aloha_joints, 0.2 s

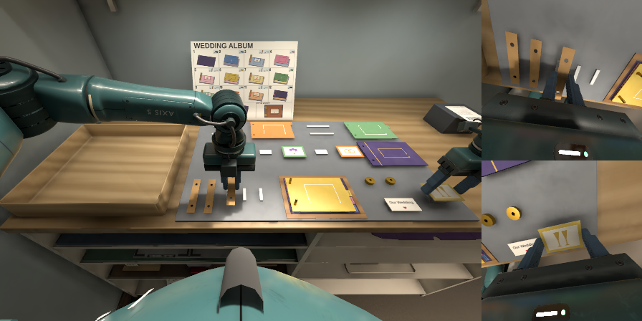R joints 84 83 -87 91 -91 87 7, 406 -516 56, 0 0 -100, 0 -100 0, 74. L joints 99 19 -103 100 -84 79 80, 419 25 58, 0 0 -100, 0 -100 0, 19. Torso joints 346. Base. Head 0 44. Camera 111 0 438, 72 0 -69, 0 -100 0
[1.724, 0.329, -1.796, 1.752, -1.462, 1.376, 1.396, 0.17, 1.471, 1.454, -1.514, 1.581, -1.581, 1.526, 0.122, 0.67, 0.346, 0.000, 0.000, 0.000, 0.001, 0.766]

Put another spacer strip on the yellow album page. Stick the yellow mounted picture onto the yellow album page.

[1.729, 0.204, -1.764, 1.647, -1.429, 1.404, 1.416, 0.12, 1.482, 1.432, -1.487, 1.674, -1.580, 1.567, 0.236, 0.62, 0.346, 0.000, 0.000, 0.000, -0.002, 0.767]
